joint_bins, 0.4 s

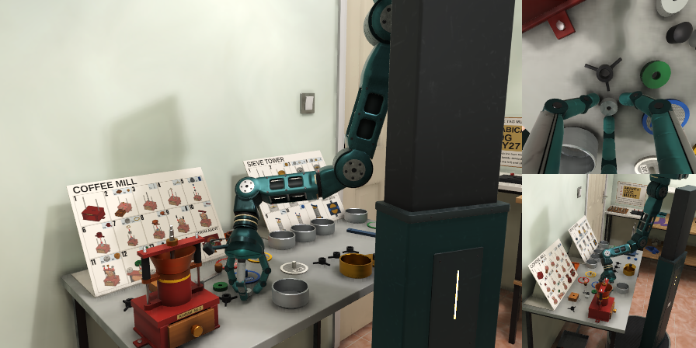R joints -66 7 76 40 -83 88, 150 335 17, 0 0 -100, 89 -45 0, 36, tips 0 -26 152, 23 13 152, -23 13 152. Torso joints 795. Base. Camera -766 576 481, 94 -29 -18, -30 -95 -2

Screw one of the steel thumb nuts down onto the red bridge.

128 128 127 128 128 128 35 128 137 128 121 124 128 135 124 128 128 128 128 128
